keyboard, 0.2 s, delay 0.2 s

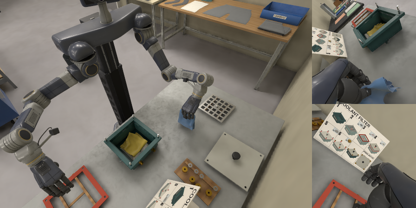R -399 676 187, 6 100 -6, 73 -9 -68, 55, tips 15 12 124, 21 82 125, 4 82 125, -13 82 121, -28 84 109. L 139 786 573, 0 100 0, 68 0 73, 0, tips 16 -37 125, 24 -52 126, 4 -52 126, -13 -48 121, -28 -49 109. Base. Camera 916, -4 76 65, 100 5 0

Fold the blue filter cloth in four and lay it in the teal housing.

L> a2 r7 w1
